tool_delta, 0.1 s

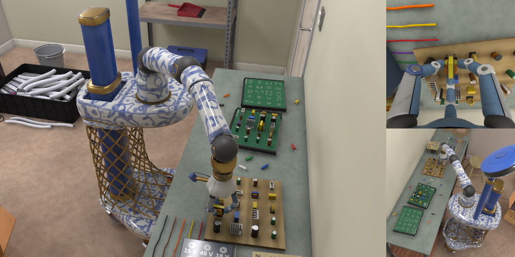R 89 881 730, -1 100 0, 71 1 71, 26, tips 0 -21 146, 19 11 146, -18 10 146. Base. Camera 940, 0 61 79, 100 0 0

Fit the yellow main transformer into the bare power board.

R504508471500500503485t500509496i488493494m511494495 B500500500
